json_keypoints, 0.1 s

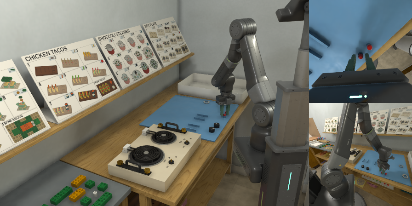R 443 104 38, 0 0 -100, 25 -97 0, 28. Base. Camera -1192 588 830, 92 -3 -39, -4 -100 -3
{"arm": {"points": [443.3, 104.0, 157.9, 437.1, 127.2, 37.9, 449.4, 80.6, 37.9]}, "base": [0.0, 0.0, 0.000]}

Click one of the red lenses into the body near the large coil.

{"arm": {"points": [442.8, 103.3, 158.3, 440.4, 113.2, 38.3, 445.5, 93.6, 38.3]}}
